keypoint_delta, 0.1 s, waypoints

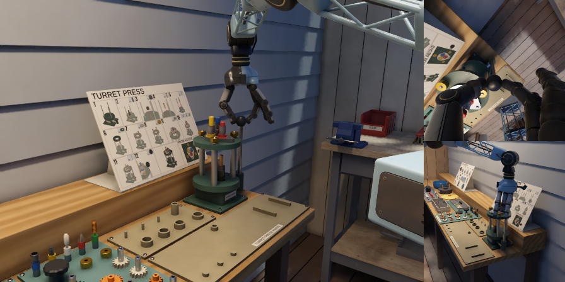R 104 221 1244, 5 100 1, 100 -5 6, 29, tips 0 -28 175, 30 95 177, 0 24 177, -30 95 176. Camera 488, 0 24 97, 100 -2 0

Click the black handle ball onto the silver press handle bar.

R500487499515499502486500500t500522492i500500500m500467485r500499500
